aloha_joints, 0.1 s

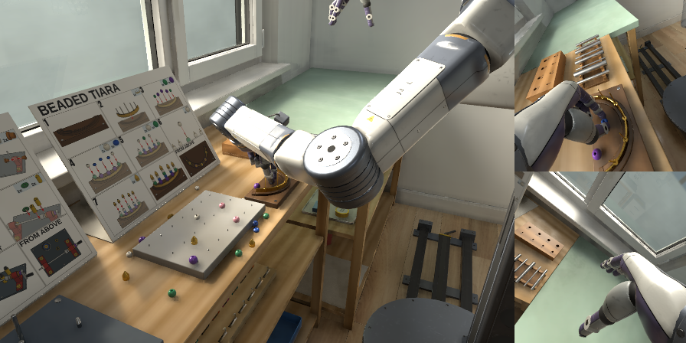R joints 118 77 -92 134 -99 84 -123, 431 -281 356, 0 0 -100, 100 0 0, 96, tips 15 -12 123, 21 106 124, 4 106 125, -13 107 122, -28 104 102. L joints 37 41 -46 88 91 -75 -49, 481 165 30, -23 -7 -97, -18 98 -3, 0, tips 15 -35 124, 16 -57 125, 6 -44 72, -10 -40 64, -21 -39 58. Torso joints 706. Base. Camera 113 969 475, 41 -80 -44, -89 -45 -1
[0.641, 0.717, -0.809, 1.535, 1.584, -1.302, -0.854, 0.00, 0.015, -0.035, 0.124, 0.016, -0.057, 0.125, 0.006, -0.044, 0.072, -0.010, -0.040, 0.064, -0.021, -0.039, 0.058, 2.051, 1.352, -1.601, 2.343, -1.731, 1.459, -2.142, 1.00, 0.015, -0.012, 0.123, 0.021, 0.106, 0.124, 0.004, 0.106, 0.125, -0.013, 0.107, 0.122, -0.028, 0.104, 0.102, 0.706, 0.000, 0.000, 0.000]

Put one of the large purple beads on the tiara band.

[0.667, 0.686, -0.814, 1.483, 1.581, -1.314, -0.871, 0.01, 0.015, -0.037, 0.123, 0.016, -0.056, 0.126, 0.006, -0.044, 0.073, -0.010, -0.040, 0.064, -0.021, -0.039, 0.058, 2.051, 1.352, -1.602, 2.342, -1.731, 1.458, -2.142, 1.00, 0.015, -0.012, 0.123, 0.021, 0.106, 0.124, 0.004, 0.106, 0.125, -0.013, 0.107, 0.122, -0.028, 0.104, 0.102, 0.706, 0.000, 0.000, 0.000]
